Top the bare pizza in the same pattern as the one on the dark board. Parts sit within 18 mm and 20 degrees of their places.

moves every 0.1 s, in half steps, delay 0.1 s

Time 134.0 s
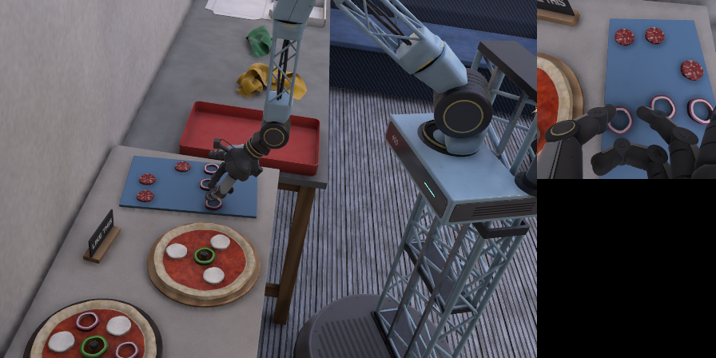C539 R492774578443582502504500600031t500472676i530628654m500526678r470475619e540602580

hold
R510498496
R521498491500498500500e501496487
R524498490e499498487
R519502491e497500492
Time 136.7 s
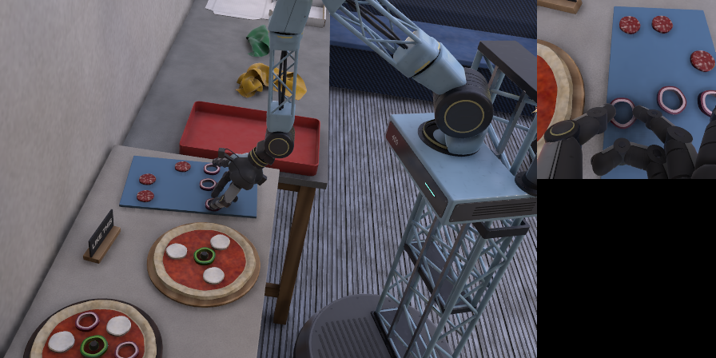C539 R495780575443582502503500600025t500471676i530628654m500519679r470475619e536608578

hold
Rt500503499m500497499
Rt500504498m500496499
hold
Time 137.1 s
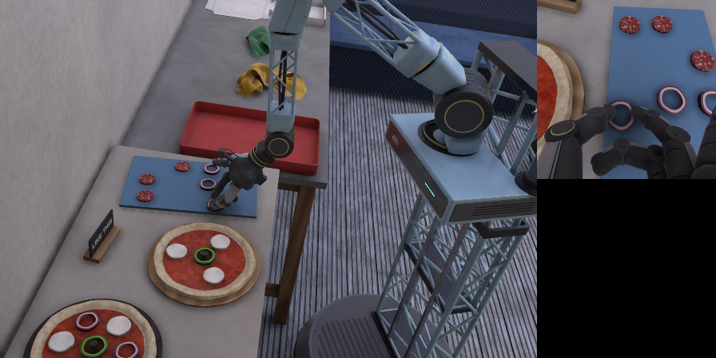C539 R495780575443582502503500600023t500471676i530628654m500516679r470475619e536608578

Rt500503498m500496499
Rm500496499
Rt500500499m500496499
R500498500t500498501
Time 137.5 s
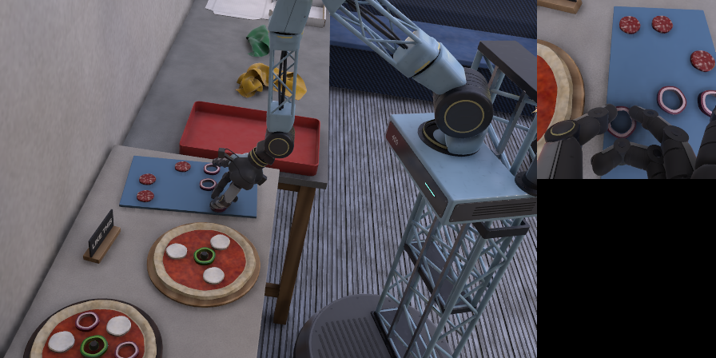C539 R495780575443582502503500600016t500474674i530628654m500513678r470475619e536608578

R500496500
R500494500
R500490500t500499501
R500486500
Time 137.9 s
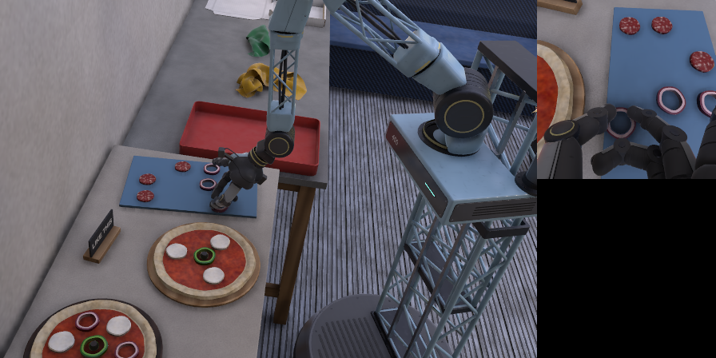C539 R495779576443582502503500600016t500472675i530628654m500511677r470475619e537606578

R501478498
R500472496
R498472488
R497478486
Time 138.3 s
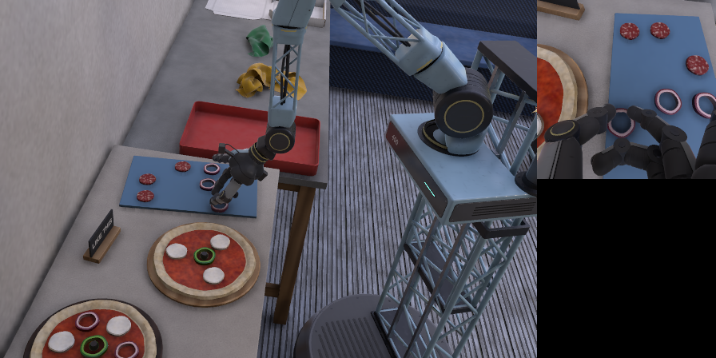C539 R495775575443582502503500600016t500471676i530628654m500511677r470475619e539603577

R498488490
hold
hold
R500500500
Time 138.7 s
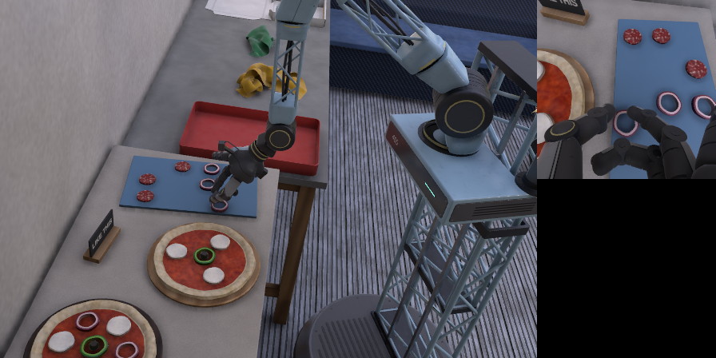C539 R495772573443582502503500600016t500471676i530628654m500511677r470475619e541600575

Rm500504500
hold
hold
Rm500503499
Rm500504500
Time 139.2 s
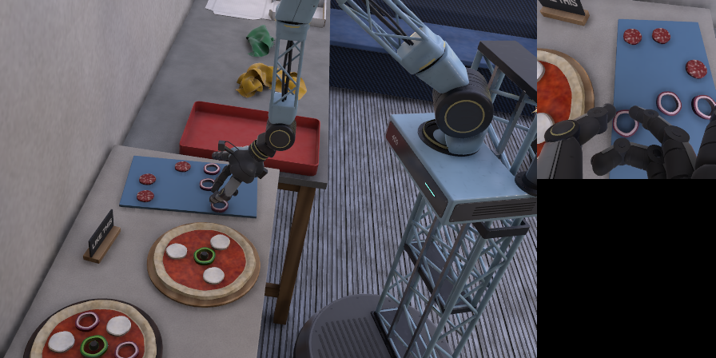C539 R495772573443582502503500600019t500471676i530628654m500514677r470475619e541600575

Rm500504500
Rm500505501
Rm500505501
Rm500505501
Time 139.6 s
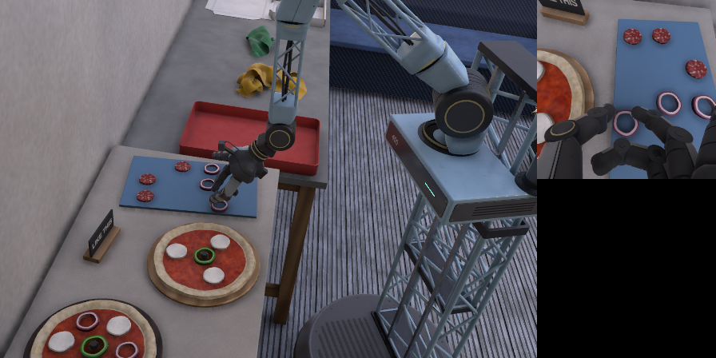C539 R495772573443582502503500600024t500471676i530628654m500518677r470475619e541600575

Rm500505500
Rm500505500
Rm500504500
hold
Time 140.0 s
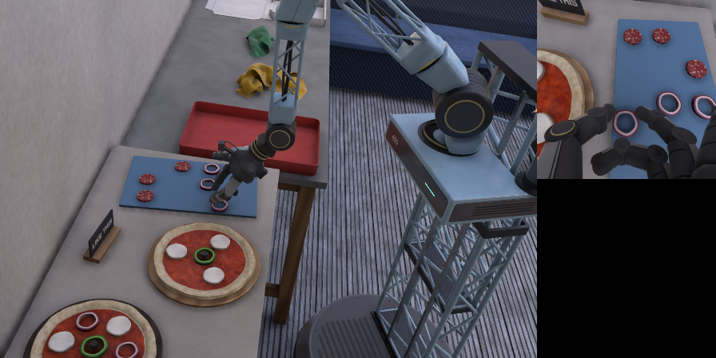C539 R495772573443582502503500600029t500471676i530628654m500524678r470475619e541600575

hold
R504500502
R508502506
R515506511
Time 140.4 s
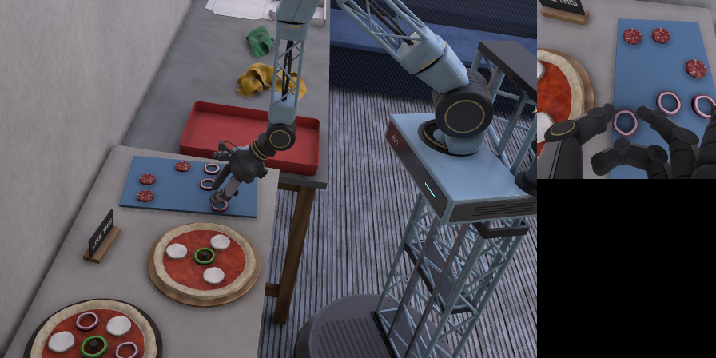C539 R495772573443582502503500600032t500471676i530628654m500526678r470475619e541600576

R519510512
R516510509
R508508506
hold
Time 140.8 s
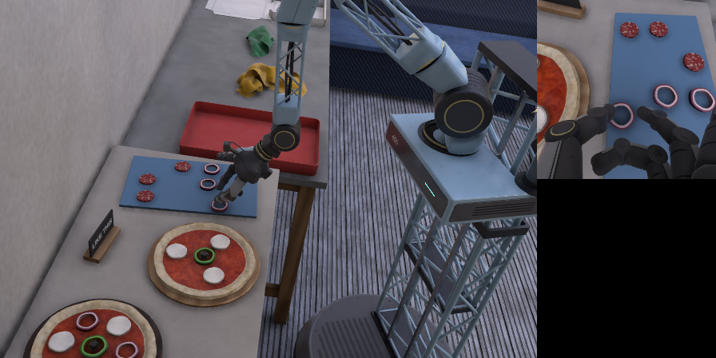C539 R499774575443582502503500600032t500471676i530628654m500526678r470475619e540601578

R500500500
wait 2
R501500498499504497500
R503498497499508497500
R507498494500516500500
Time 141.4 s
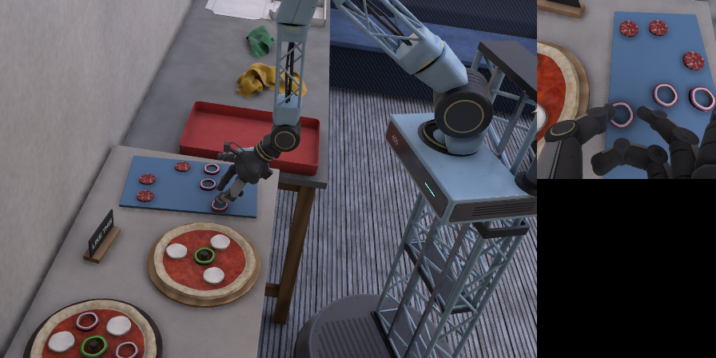C539 R499774575444583503505500600032t500471676i530628654m500526678r470475619e540601577

R508500490500522500500
R508500490500524500500
R508500490502520501500
R507500494502514501500
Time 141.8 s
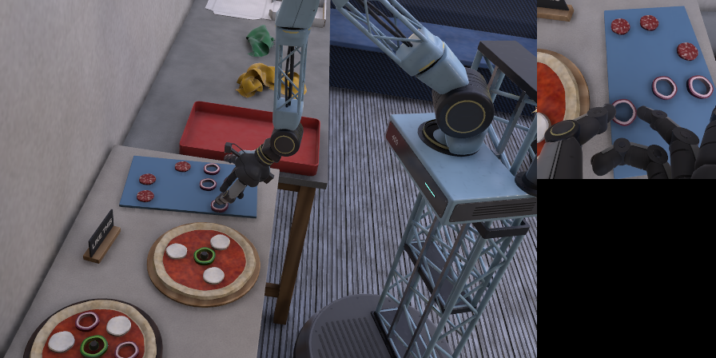C539 R500774574445583509518501598032t500471676i530628654m500526678r470475619e539601572

R504502495500510500500
hold
hold
hold
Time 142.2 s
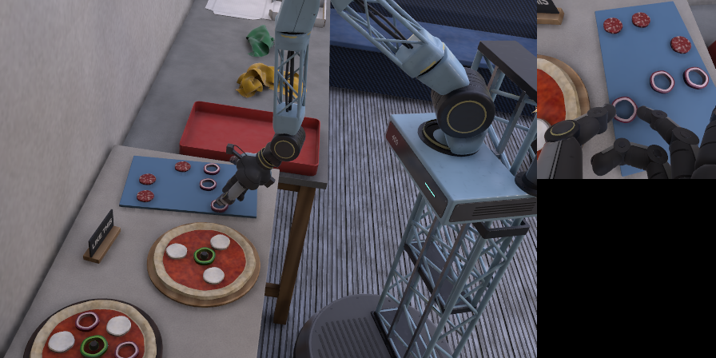C539 R501774573445583514525500597032t500471676i530628654m500526678r470475619e538602568

R497508501
R495516502
R495522502
R497522501
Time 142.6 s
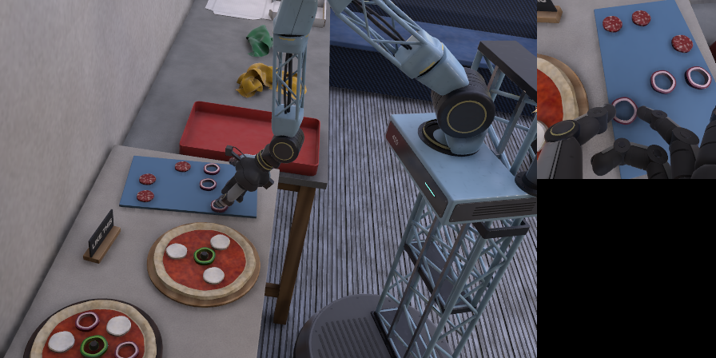C539 R501777573445583514525500597032t500471676i530628654m500526678r470475619e537603568

R497518501
R498512499
R500506500
hold
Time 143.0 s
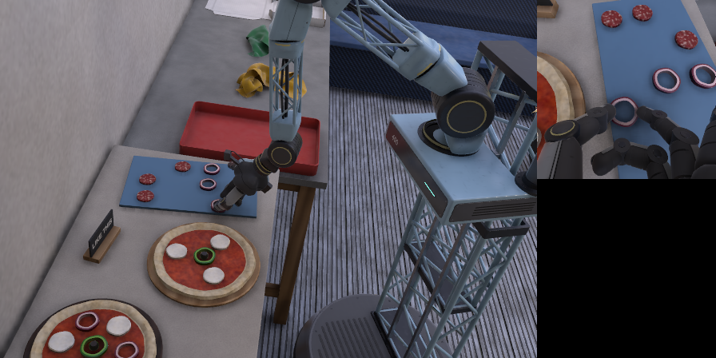C539 R500780573445583514525500597032t500471676i530628654m500526678r470475619e535607569

hold
Rm500497501
hold
Rm500497501
Rm500496500
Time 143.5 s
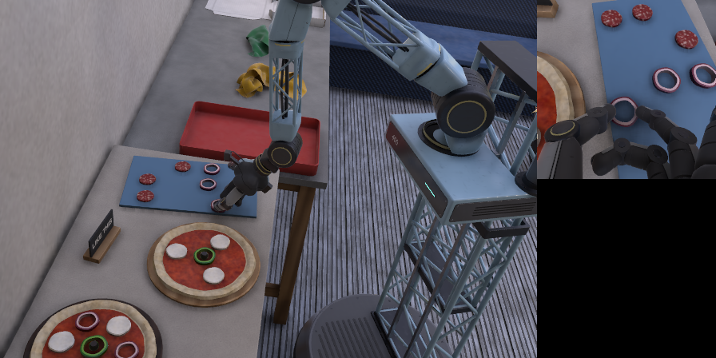C539 R500780574445583514525500597030t500471676i530628654m500524679r470475619e535607569

Rm500495500
Rm500495500
Rm500495499
Rm500494499
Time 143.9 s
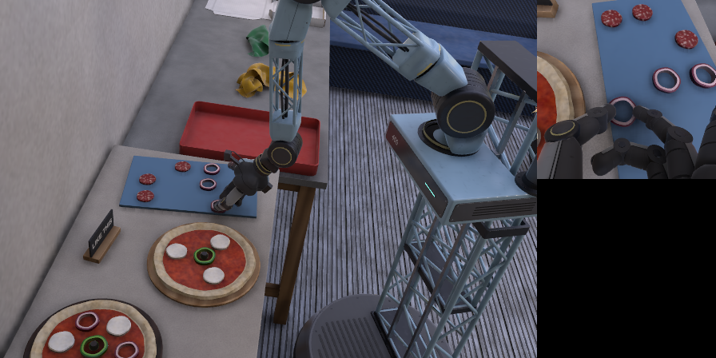C539 R500780574445583514525500597025t500471676i530628654m500520679r470475619e535607569

Rm500494499
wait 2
Rt500503499
Rt500504499
R500498500t500505499
hold
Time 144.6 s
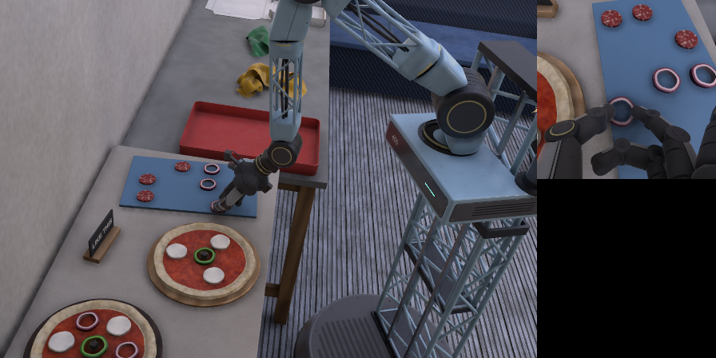C539 R500780574445583514525500597024t500470676i530628654m500517679r470475619e535607569

R500496500
R500496500
R500490500
R501484498
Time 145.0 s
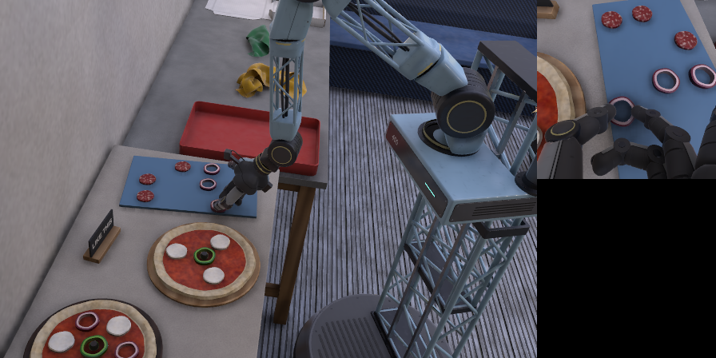C539 R500779574445583514525500597023t500471676i530628654m500518680r470475619e535607569

R501478498
R500472496
R496472490
R495478485501500498500
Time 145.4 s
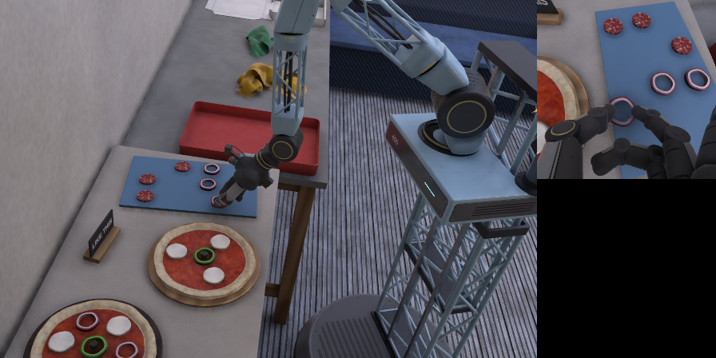C539 R500774573445582514525500597023t500472676i530628654m500518680r470475619e538602568

R498488490
hold
hold
R500500500
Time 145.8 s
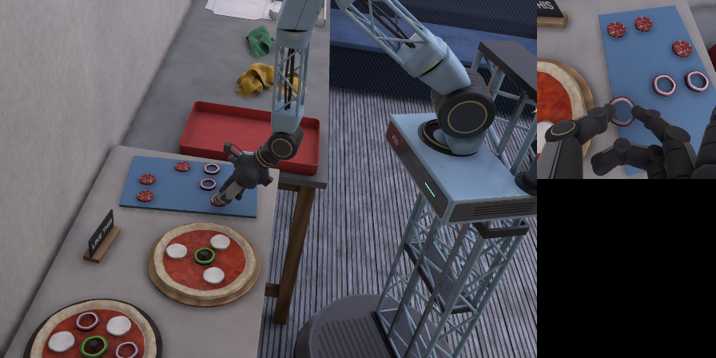C539 R500772571446583514525500597023t500472676i530628654m500518680r470475619e540599565

R500500496e500500489
R497496486
R492492473500498500500
R485486448500494500500
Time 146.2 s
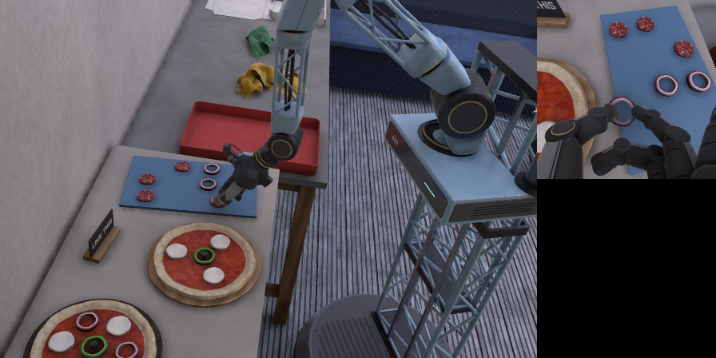C539 R499772569446583514525500597023t500472676i530628654m500518680r470475619e540599564

R479484426502492501500
R473482409502488501500
R472484397500486500500
R470486396500482500500
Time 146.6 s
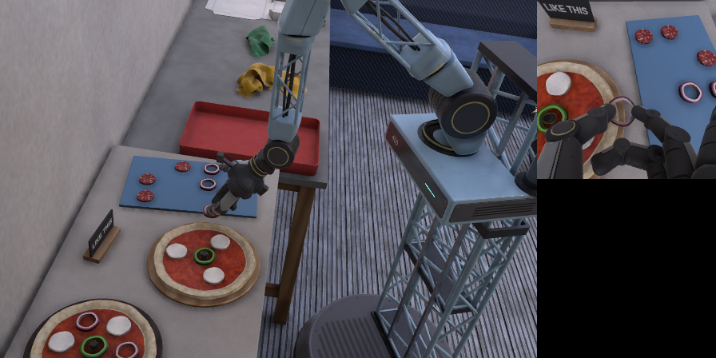C539 R495768553445583511518499598023t500472676i530628654m500518680r470475619e542596553

R470488394500482500500
R469492392499482502500e511498437
R469496392497482501500e508504438
R470502396500482500500e503510441
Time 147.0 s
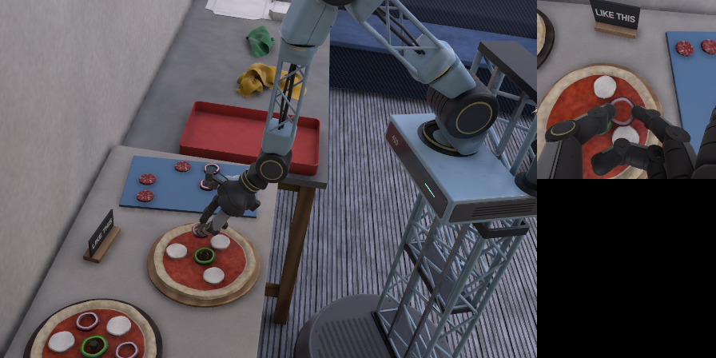C539 R489766530443582503505500600023t500472676i530628654m500518680r470475619e545595539

R471508403500486500500e500516444
R477520415500488500500e495524450
R481530431500492500500e487534458
R488538456499496502500e481538473
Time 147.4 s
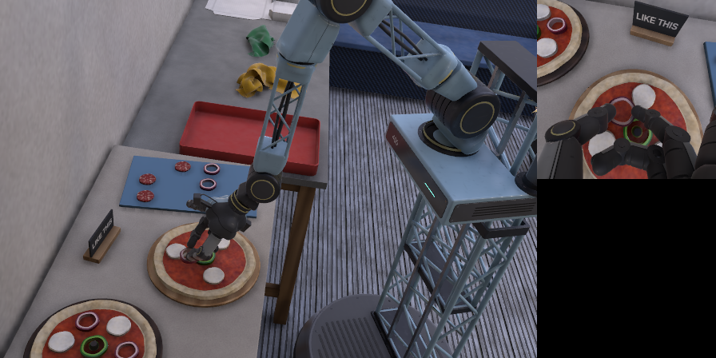C539 R483769510444583498495499600023t500472676i530628654m500518680r470475619e545599527

R494540478497498501500e478538486
R497532492e480530496
R498520499e487520501
R502510501500500500500e492510503
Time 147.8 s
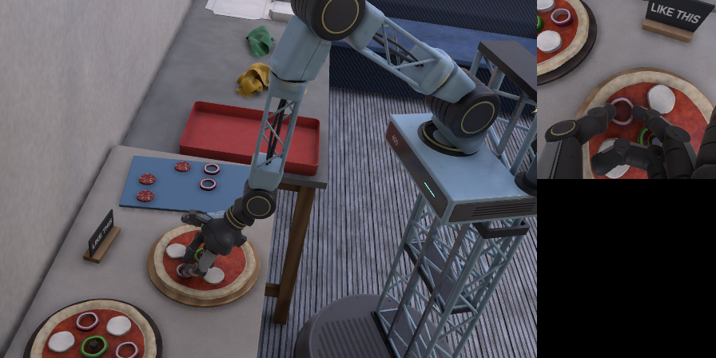C539 R482776505443582497494500600023t500472676i530628654m500518680r470475619e541606522

R502504501
hold
hold
Rt500499500m500504500
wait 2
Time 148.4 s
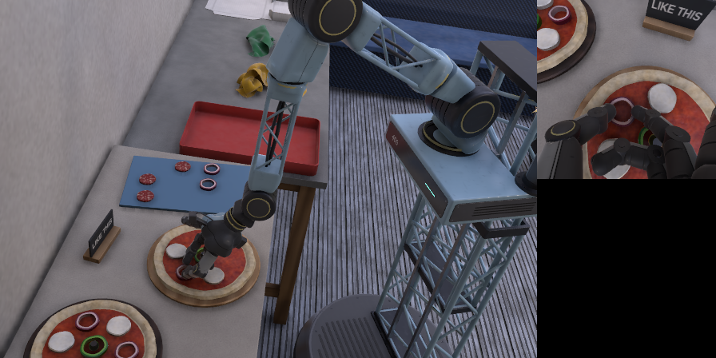C539 R482777506443582497494500600024t500472676i530628654m500519679r470475619e540607522

Rm500503499
Rm500503499
Rm500503499
Rm500504500
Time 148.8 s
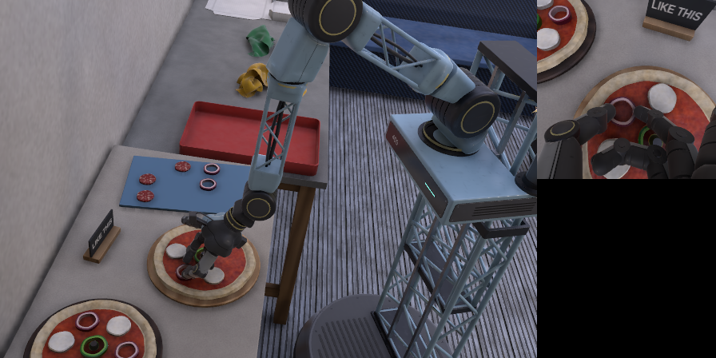C539 R482777506443582497494500600028t500471676i530628654m500522679r470475619e540607522

Rm500503500
hold
hold
R500488500
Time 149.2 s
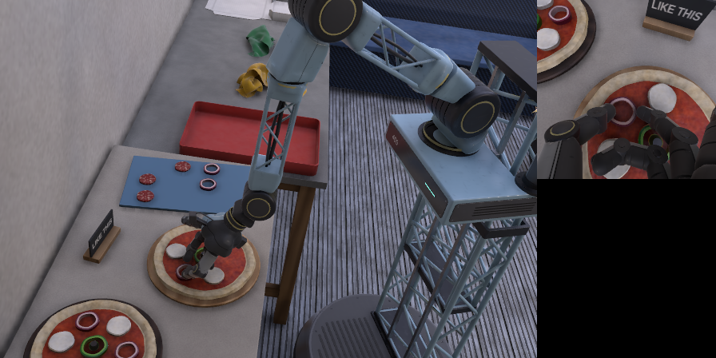C539 R482777506443582497494500600032t500471676i530628654m500526679r470475619e540607522

R502476505500502500500
R504462526500508500500
R506458548500512500500
R508464575500514500500
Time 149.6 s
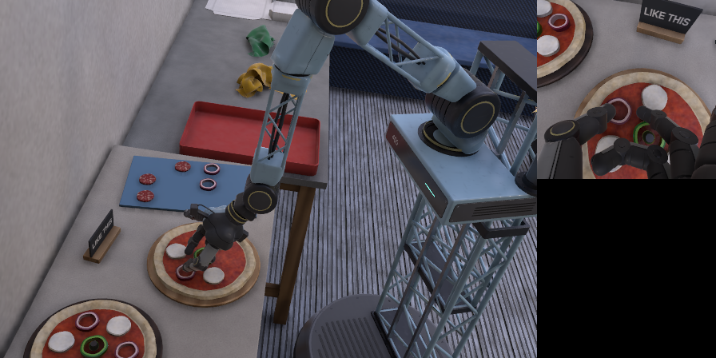C539 R482772509443582499498500600032t500471676i530628654m500526679r470475619e543603523

R510476595500514500500
R510486606500514500500
R511492609500512500500
R512496607500512500500e496492566
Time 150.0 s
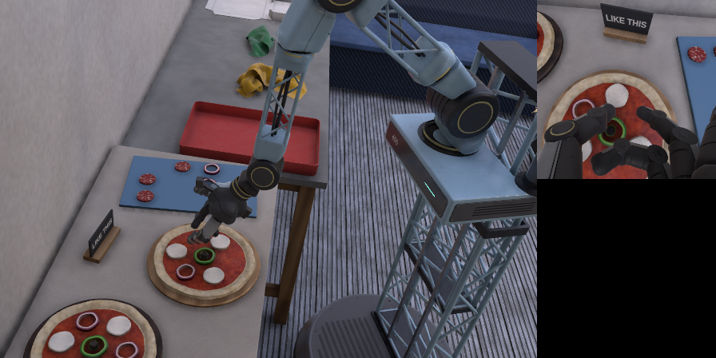C539 R484767529443582504508500600032t500471676i530628654m500526679r470475619e544597534

R512498607500510500500
R512502607501510498500
R512502607500510500500
R512506607500508500500
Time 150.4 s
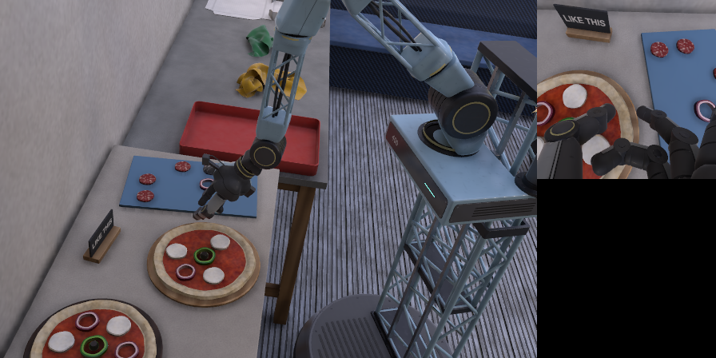C539 R486767552444583508515500599032t500471676i530628654m500526679r470475619e543596550

R512508607500508500500
R512510607500508500500
R512510605500508500500e500510572
R512514600500506500500
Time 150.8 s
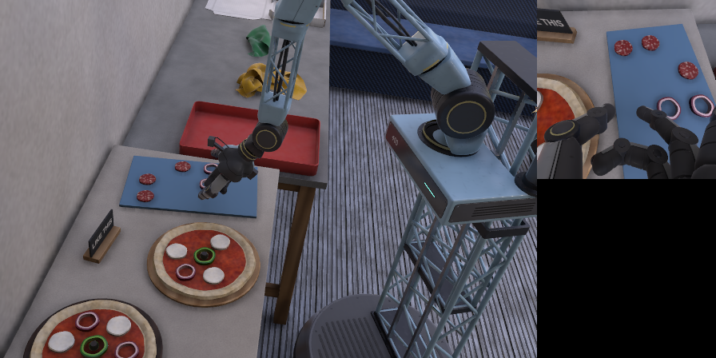C539 R489769574445582511521500598032t500471676i530628654m500526679r470475619e542597568

R509516593502506501500
R509516577
R508516560500504500500
R505516539
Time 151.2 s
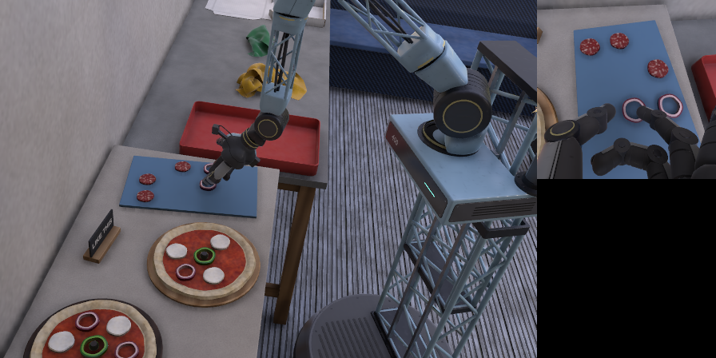C539 R490772593445582514524500597032t500471676i530628654m500526679r470475619e542600582

R502516522
hold
hold
hold
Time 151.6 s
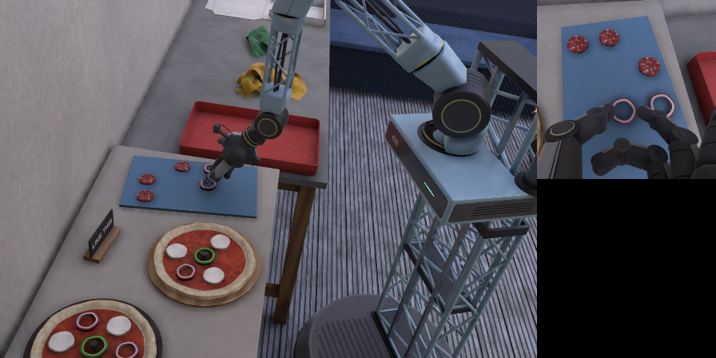C539 R491774597445582514525500597032t500471676i530628654m500526679r470475619e542602587

hold
R497508501
R497516501
R498522499
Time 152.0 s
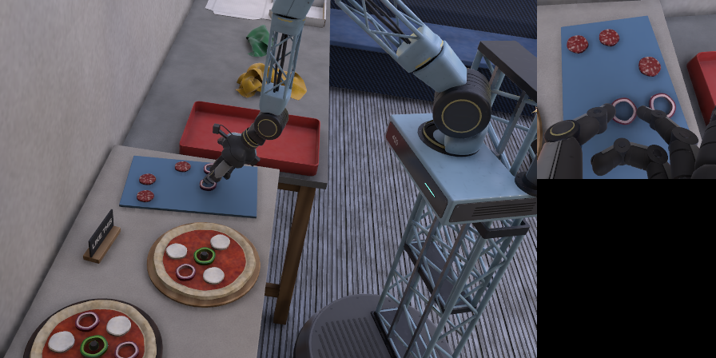C539 R490775597445582514525500597032t500471676i530628654m500526679r470475619e541603587

R498524499
R498518499
R500512500
hold
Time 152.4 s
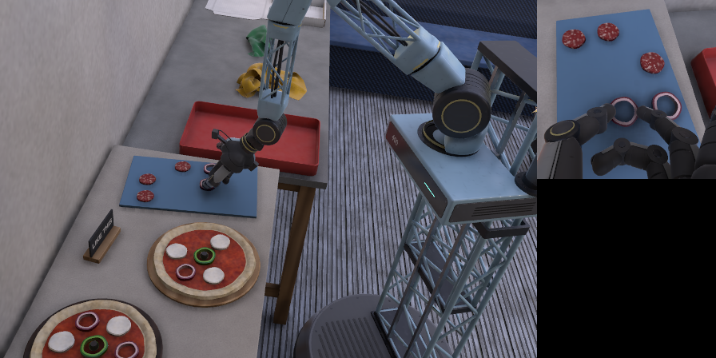C539 R490780597445582514525500597032t500471676i530628654m500526679r470475619e539607588

hold
hold
Rm500496501
hold
hold
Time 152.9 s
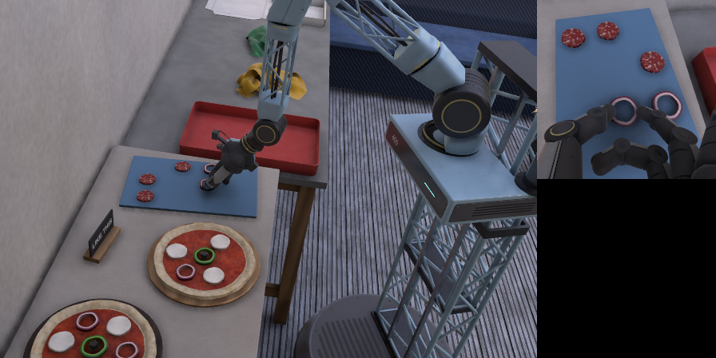C539 R490780597445582514525500597030t500471676i530628654m500524679r470475619e538608588

Rm500494499
Rm500494499
Rm500494499
Rm500494499
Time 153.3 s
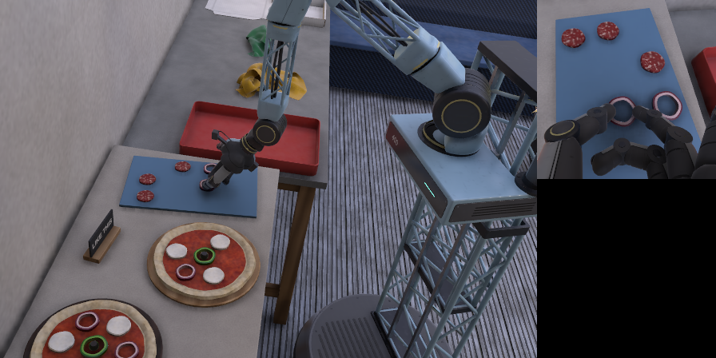C539 R490780597445582514525500597025t500471676i530628654m500519679r470475619e538608588

Rt500501500m500494499
Rt500503500
Rt500504499
Rt500506498
Rt500507498
Rt500508497
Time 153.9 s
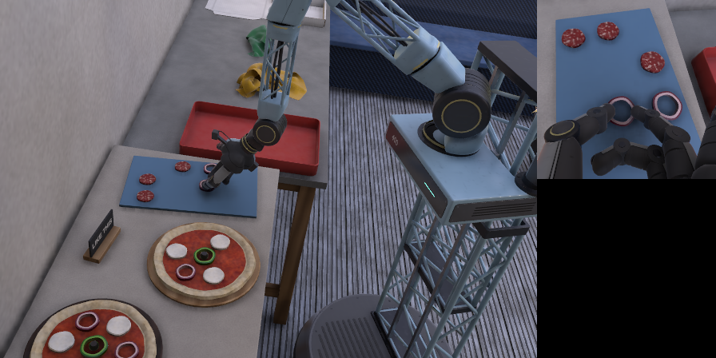C539 R490780597445582514525500597024t500471676i530628654m500517679r470475619e538608588

hold
hold
hold
R500498500
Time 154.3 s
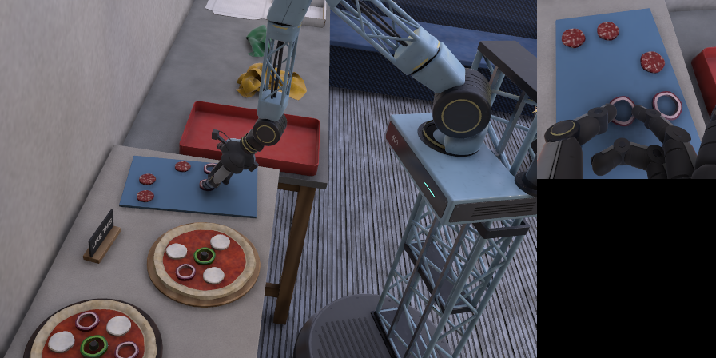C539 R490780597445582514525500597023t500473675i530628654m500519680r470475619e538608588

R500496500
R500494500
R500490500
R500486500
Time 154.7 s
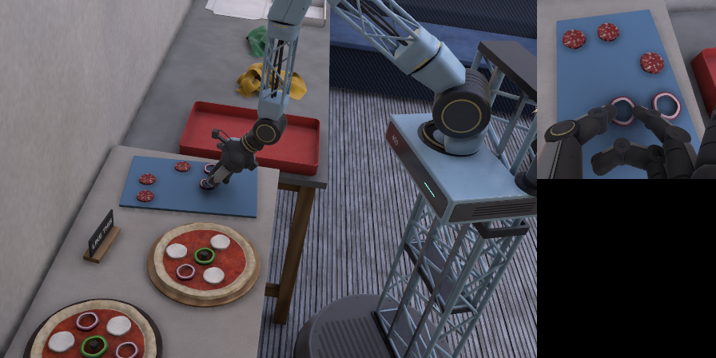C539 R490779597445582514525500597023t500473675i530628654m500519680r470475619e539607588

R501478498
R502472494
R503472488
R504478484
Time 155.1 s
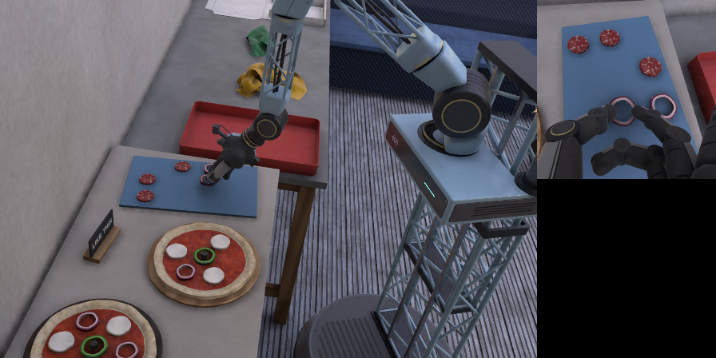C539 R490774596445582514525500597023t500473675i530628654m500519680r470475619e541603587

R502488490
hold
hold
hold
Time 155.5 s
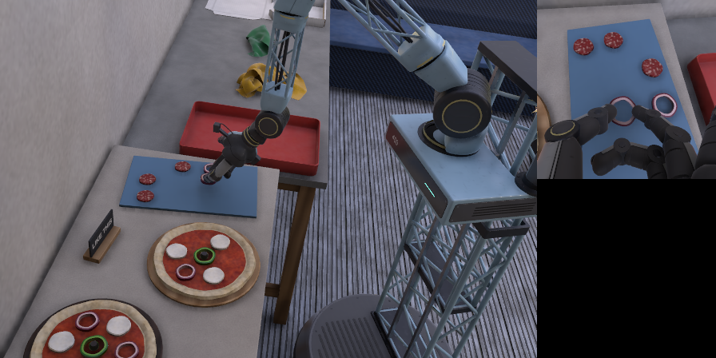C539 R491772594445582514525500597023t500473675i530628654m500519680r470475619e543600585

R504496486
R508492471500498500500
R512488446500496500500
R517486427501494498500e499484441
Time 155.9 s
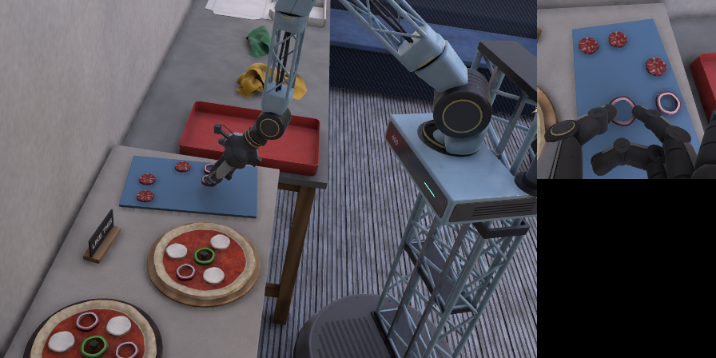C539 R492771590445582514524500597023t500473675i530628654m500519680r470475619e543599583

R523484410500492500500e498482428
R525484398500488500500e500484426
R527488394500488500500e503486430
R525490393500486500500e503488432
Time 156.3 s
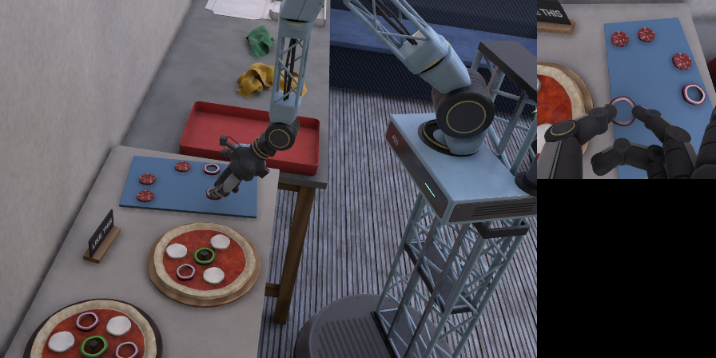C539 R498768568444582509516500599023t500473675i530628654m500519680r470475619e543595566

R525492393500486500500e503490432
R525492393500486500500e504492432
R528498392500486500500
R527500394500486500500
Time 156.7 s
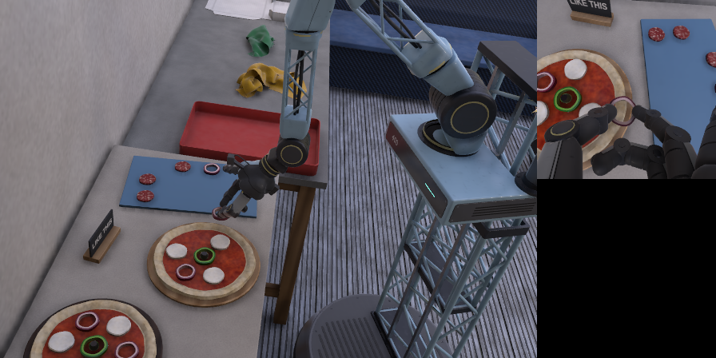C539 R503766548444582504507500600023t500473675i530628654m500519680r470475619e544594555

R526506396500486500500
R524512402500488500500
R520522415500492500500
R515528433498494499500
